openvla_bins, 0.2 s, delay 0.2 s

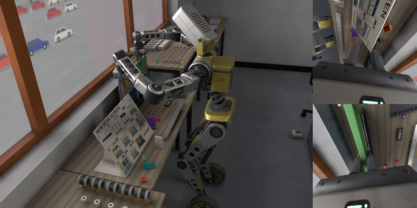R -124 -296 2085, 5 87 50, 94 12 -30, 11. L -161 -96 1600, 12 71 69, -95 -12 30, 34. Base. Camera 1055, -4 -87 -50

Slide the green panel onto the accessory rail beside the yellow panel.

128 128 128 127 128 127 79 128 128 128 128 128 128 79 128 128 128
